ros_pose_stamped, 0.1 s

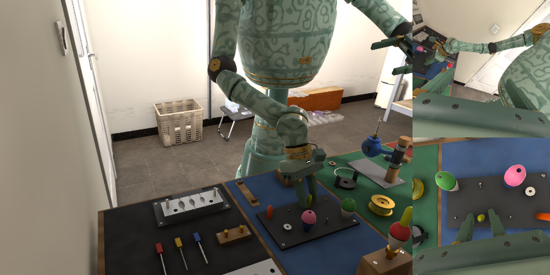R 514 -261 852, 44 5 -90, 12 -99 0, 32. L 391 72 1172, -36 -91 -20, -87 25 42, 110. Base. Camera 918 -727 1337, -82 34 -47, 40 92 -1
right_pose: {position: {x: 0.5141, y: -0.2611, z: 0.8524}, orientation: {x: -0.972, y: -0.057, z: -0.227, w: 0.013}}
right_gripper: {position: 0.0316}
left_pose: {position: {x: 0.3907, y: 0.0721, z: 1.1721}, orientation: {x: 0.567, y: -0.530, z: 0.233, w: 0.586}}
left_gripper: {position: 0.1100}
base: {forward: 0.0000, left: 0.0000, turn_left: 0.000}

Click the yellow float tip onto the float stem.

right_pose: {position: {x: 0.5140, y: -0.2613, z: 0.8509}, orientation: {x: -0.972, y: -0.057, z: -0.228, w: 0.013}}
left_pose: {position: {x: 0.3906, y: 0.0720, z: 1.1721}, orientation: {x: 0.566, y: -0.530, z: 0.233, w: 0.586}}
